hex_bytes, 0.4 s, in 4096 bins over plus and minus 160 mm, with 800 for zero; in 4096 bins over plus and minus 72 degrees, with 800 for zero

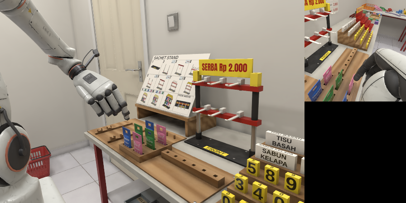R -134 214 775, 35 90 28, 62 0 -78, 38, tips 21 25 177, 22 108 178, 9 61 105, -14 57 94, -30 55 84. Base. Camera 376, -1 22 97, 100 7 0

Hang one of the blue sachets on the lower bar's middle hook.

7027BD9B77F280F829B80800800800800800800800800800800800800800800800800800800
